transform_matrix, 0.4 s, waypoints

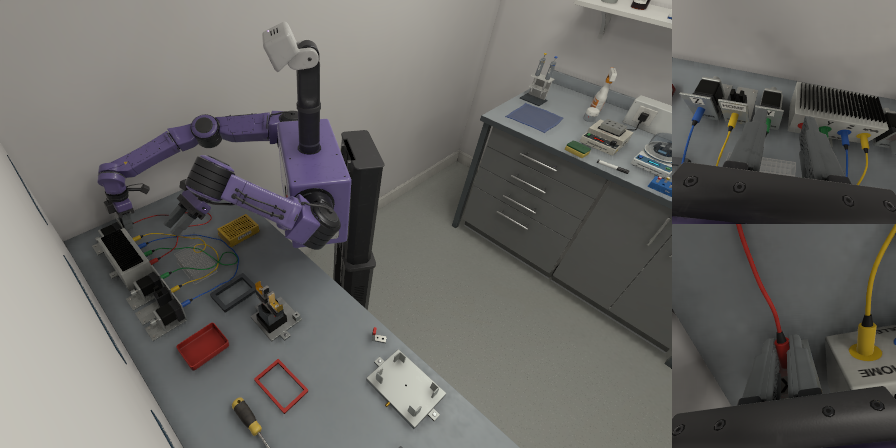R 685 -177 900, 8 4 -100, -50 87 0, 14. L 478 25 1044, 73 44 -52, 51 -86 0, 36. Base. Camera 192 1000 1933, -16 -70 -69, -98 20 3
right matrix: -0.862 -0.500 0.078 0.685 -0.498 0.866 0.044 -0.177 -0.090 -0.002 -0.996 0.900; gripper: 0.014
left matrix: 0.447 0.510 0.735 0.478 0.263 -0.860 0.437 0.025 0.855 -0.002 -0.519 1.044; gripper: 0.036
base: 0.000 0.000 0.000

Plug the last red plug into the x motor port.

right matrix: -0.860 -0.501 0.095 0.690 -0.498 0.866 0.049 -0.174 -0.107 -0.005 -0.994 0.899; gripper: 0.000
left matrix: 0.450 0.512 0.732 0.482 0.265 -0.859 0.437 0.027 0.853 -0.002 -0.522 1.042
